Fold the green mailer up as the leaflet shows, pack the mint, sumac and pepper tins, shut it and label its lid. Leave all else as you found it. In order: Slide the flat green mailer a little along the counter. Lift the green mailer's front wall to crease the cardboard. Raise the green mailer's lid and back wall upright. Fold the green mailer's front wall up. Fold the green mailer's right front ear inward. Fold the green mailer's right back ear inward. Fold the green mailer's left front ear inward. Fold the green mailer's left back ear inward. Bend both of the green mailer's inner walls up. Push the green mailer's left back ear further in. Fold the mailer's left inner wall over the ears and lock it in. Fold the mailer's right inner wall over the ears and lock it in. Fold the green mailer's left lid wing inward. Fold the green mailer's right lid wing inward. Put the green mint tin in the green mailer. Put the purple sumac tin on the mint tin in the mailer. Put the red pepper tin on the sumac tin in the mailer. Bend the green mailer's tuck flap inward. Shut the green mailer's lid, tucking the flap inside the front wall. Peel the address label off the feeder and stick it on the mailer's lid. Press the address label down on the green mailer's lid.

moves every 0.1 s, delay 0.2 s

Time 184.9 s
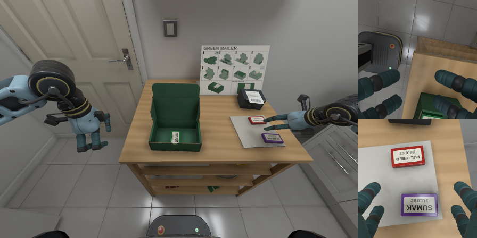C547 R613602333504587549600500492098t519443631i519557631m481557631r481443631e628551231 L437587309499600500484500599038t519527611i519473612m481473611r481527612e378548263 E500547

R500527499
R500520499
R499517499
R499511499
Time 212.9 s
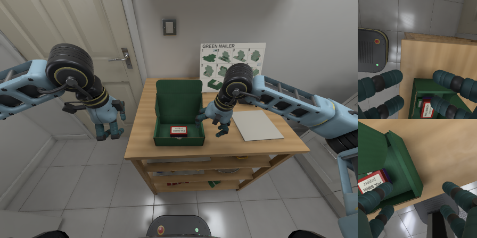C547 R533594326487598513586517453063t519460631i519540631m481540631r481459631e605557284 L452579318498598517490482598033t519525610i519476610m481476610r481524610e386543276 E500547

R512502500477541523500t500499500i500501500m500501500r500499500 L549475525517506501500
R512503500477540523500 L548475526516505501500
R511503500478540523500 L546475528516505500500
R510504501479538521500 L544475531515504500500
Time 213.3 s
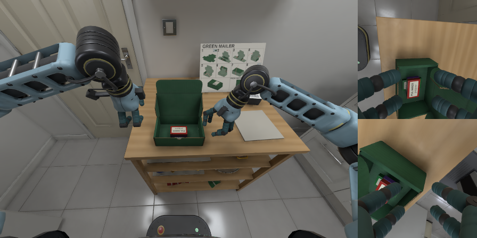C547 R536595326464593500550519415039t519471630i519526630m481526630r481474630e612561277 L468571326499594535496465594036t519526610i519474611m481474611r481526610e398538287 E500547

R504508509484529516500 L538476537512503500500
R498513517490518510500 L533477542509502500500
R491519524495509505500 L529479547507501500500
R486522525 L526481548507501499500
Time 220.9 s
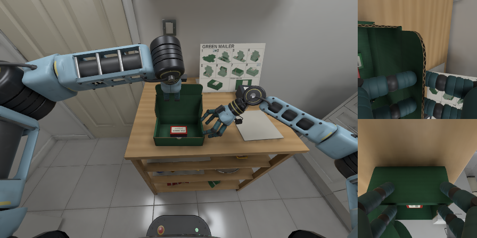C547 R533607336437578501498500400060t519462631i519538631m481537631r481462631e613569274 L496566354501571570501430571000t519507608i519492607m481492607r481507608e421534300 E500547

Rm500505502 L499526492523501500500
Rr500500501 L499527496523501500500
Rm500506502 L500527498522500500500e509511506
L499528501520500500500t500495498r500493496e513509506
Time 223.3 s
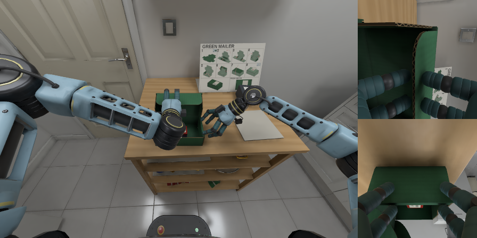C547 R534606336437578501498500400060t519462631i519538631m481538631r481463631e613568274 L496578348501534594501406534016t519514607i519483611m481483611r481514607e425531299 E500547

Rm500506501 L500483489487500500500r500503502
L500482483489500500500r500501501
L500482478491500500500r500499500
L500482478492500500500r500499500
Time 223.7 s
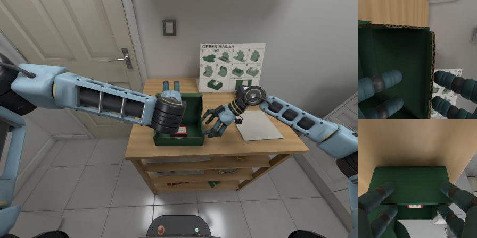C547 R534607336437578501498500400060t519462631i519538631m481538631r481463631e613568274 L496574346501549587501413549034t519525609i519475610m481475609r481525609e421528297 E500547

Rr500498501 L502486488489500500500
L505489500484500500500
Rm500506501 L508492510480500500500
L510493514478500499500
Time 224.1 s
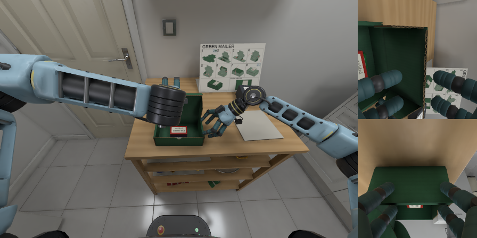C547 R534607336437578501498500400060t519462631i519538631m481538631r481462631e613568274 L496568340501558582501418558033t519525609i519475610m481475609r481525610e420525295 E500547

Rr500498500 L510493516478500499500
L510494517478500499500
L510494517478500500500
L510494517478500500500
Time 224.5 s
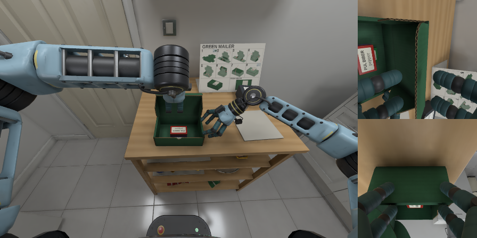C547 R534607336437578501498500400060t519462631i519538631m481538631r481462631e613568274 L499566343501575566501434575033t519525609i519475610m481475609r481525610e423525297 E500547

L510495517478501499500
L510495517479501499500
L510495517479500499500
L510495516480500499500
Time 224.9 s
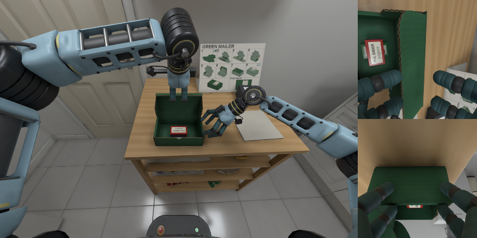C547 R534607336437578501498500400060t519462631i519538631m481538631r481462631e613568274 L502564348500589545501455589033t519525609i519475610m481475609r481525610e431526299 E500547

L507497511485500499500
hold
Rr500497501
hold
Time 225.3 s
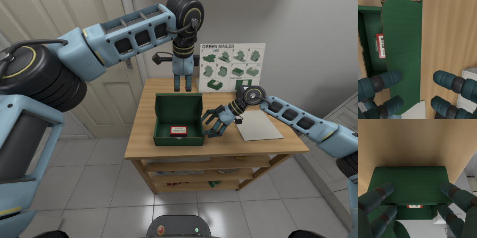C547 R533607336437578501498500400060t519462631i519538631m481538631r481462631e613568274 L506563353500597523502477597033t519525609i519475610m481475609r481525610e443528300 E500547

hold
hold
L500508502495500501500
L500516503489500501500
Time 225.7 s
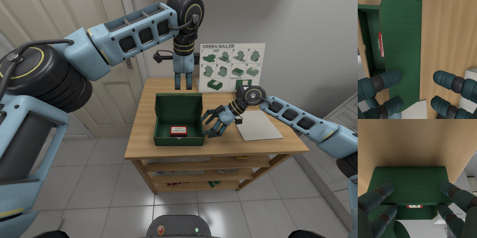C547 R534607336437578501498500400060t519462631i519538631m481538631r481462631e613568274 L506563353501598520502480598033t519525609i519475610m481475609r481525610e444528300 E500547

L500522505484501501500
L500523504484501500500
L499520500488500500500
L499515495494500500500
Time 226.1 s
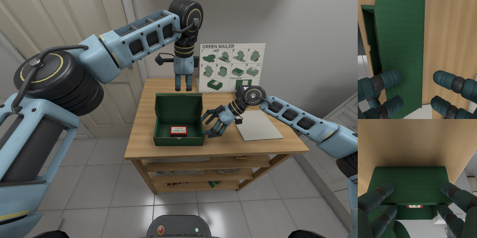C547 R533607336437578501498500400060t519462631i519538631m481538631r481462631e613568274 L506568354500600508502492600033t519525609i519475610m481475609r481525610e449530301 E500547

L499511492
L499509490
L499508490
L499507489
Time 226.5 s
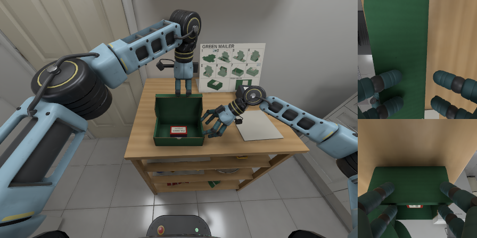C547 R533607336437577501498500400060t519462631i519538631m481538631r481462631e613568274 L506573353499600501502499600033t519525609i519475609m481475609r481525610e452534301 E500547

L499507489
Rr500496500 L499507488
L499509487503500500500
Rm500506500 L499511485506500500500
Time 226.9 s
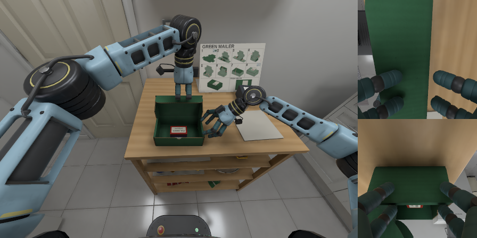C547 R533607336437577501498500400060t519462631i519538631m481538631r481462631e613568274 L506575349499600501502499600033t519525609i519476609m481476609r481525610e448534302 E500547

L499512483508500500500m500499501
L499513482508500500500
L499513482509500500500i500499501e479498498
L499514483509500500500e482498498
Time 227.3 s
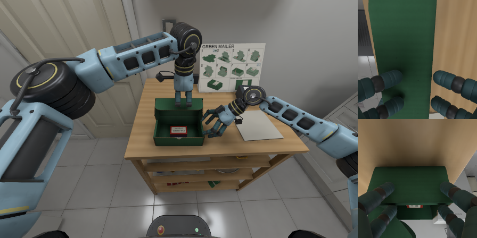C547 R533607336437578501498500400060t519462631i519538631m481538631r481462631e613568274 L506578345499600508502492600033t519525609i519476609m481476609r481525610e442535303 E500547

L499516484511500500500i500499500e483498498
L499518486513500500500
Rm500507501 L499519487515500500500t500500501
Rr500497501 L499520488516500500500r500502502
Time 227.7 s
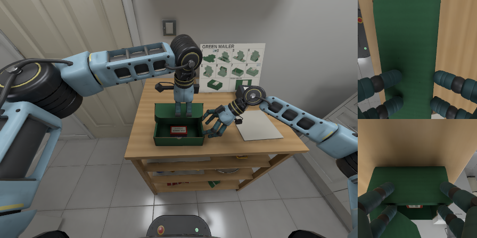C547 R533607336437578501498500400060t519462631i519538631m481537631r481462631e613568274 L506582340500598520502480598034t519525609i519475610m481475610r481523608e435534303 E500547

L499520490514501500500r500501501
Rm500507501 L499521492511501500500
L499521495508500500500
L499522497505500500500
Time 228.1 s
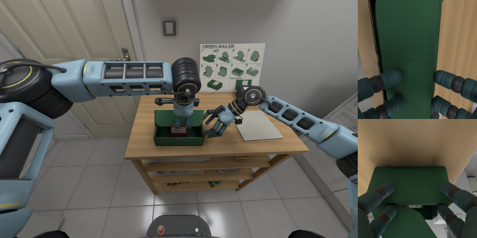C547 R534607336437578501498500400060t519462631i519538631m481538631r481462631e613568274 L506588336500593537502463593034t519525610i519475609m481475609r481525610e431534302 E500547

L500522499
L500521501500500500500i500500501
L500515502i500500501
hold
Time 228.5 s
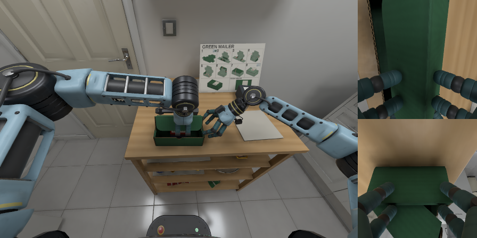C547 R534607336437578501498500400060t519462631i519538631m481538631r481462631e613568274 L506595335501591542502458591034t519525610i519475609m481475609r481525610e430536302 E500547

Lm500501500r500500499
Rm500508501
Lt500500499i500501500r500499499
hold
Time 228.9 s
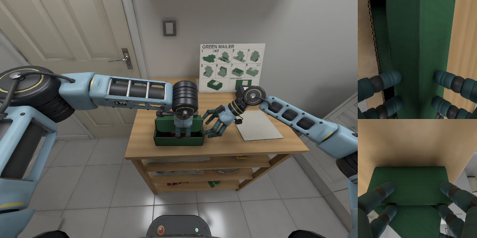C547 R534607337437578501498500400060t519462631i519538631m481538631r481462631e613568274 L506597335501591541502459591034t519525610i519475609m481475610r481525610e430538303 E500547

L499504502503500500500
Rm500508501 L499507500507500500500
L499511498512500500500
L500513497514500500500t500500501i500501501
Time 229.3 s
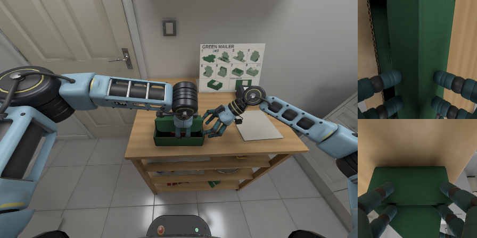C547 R534607337437578501498500400060t519462631i519538631m481538631r481462631e613568274 L506598335501590543502457590033t519525609i519475609m481475609r481525609e430538303 E500547

L499515498515500500500r500500501
L499515498516500500500
L499513497
L500510495502500500500
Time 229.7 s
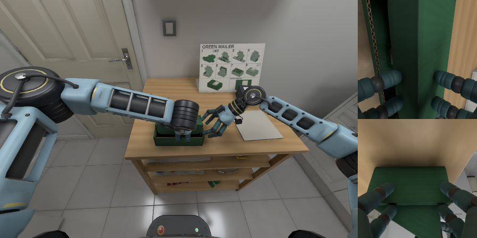C547 R534607337437578501498500400060t519462631i519538631m481538631r481462631e613568274 L506602334501583556502444583033t519525609i519475609m481475609r481525609e431538303 E500547

L500507494494500500500m500501500e501500500
L499505493489500500500
L499504493486500500500i500502499m500503499r500497499
L499503493485500500500t500496498i500506497m500505498r500494497
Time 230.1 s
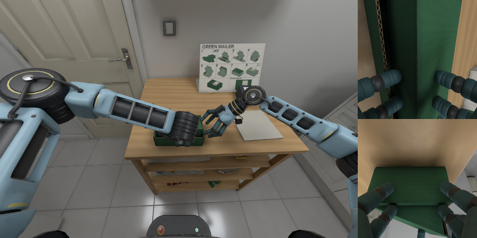C547 R534607337437578501498500400060t519462631i519538631m481538631r481462631e613568274 L506605332501581558502442581035t519526610i519474611m481475610r481526610e432539303 E500547

L500502493483500500500
L499502494482500500500
L499501495481500500500t500497499i500504498m500504498r500494498
L499501496481500500500t500497499m500504498
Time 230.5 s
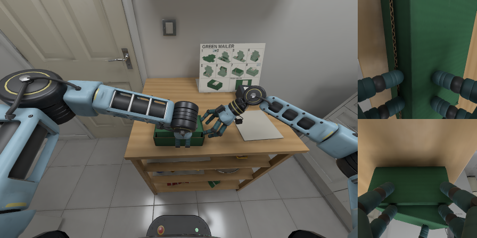C547 R534607336437577501498500400060t519462631i519538631m481538631r481462631e613568274 L506605329501590543502457590029t519523609i519478609m481478609r481523608e431539303 E500547

Rr500496500 L500501496480500500500i500502499m500503499r500496499
L500504496480500500500t500504502i500495502m500495502r500505502
L500505496480500500500t500505502r500506503
L499506497481500500500r500507503
